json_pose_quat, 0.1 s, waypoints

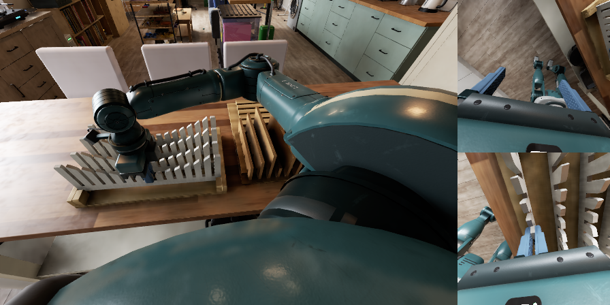R 421 -100 66, 2 2 -100, 78 -63 0, 7. L 318 243 294, 0 0 -100, 0 -100 0, 110. Base. Head -46 49. Camera 84 -55 466, 46 -47 -75, -72 -70 0
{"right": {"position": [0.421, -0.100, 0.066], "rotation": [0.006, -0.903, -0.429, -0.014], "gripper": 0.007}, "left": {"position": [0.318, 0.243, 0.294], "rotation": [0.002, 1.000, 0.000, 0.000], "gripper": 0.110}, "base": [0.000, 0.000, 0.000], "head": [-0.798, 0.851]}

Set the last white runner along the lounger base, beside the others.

{"right": {"position": [0.420, -0.101, 0.054], "rotation": [0.001, -0.901, -0.433, -0.007], "gripper": 0.000}, "left": {"position": [0.318, 0.243, 0.295], "rotation": [0.000, 1.000, 0.000, 0.000]}, "base": [0.000, 0.000, -0.001]}
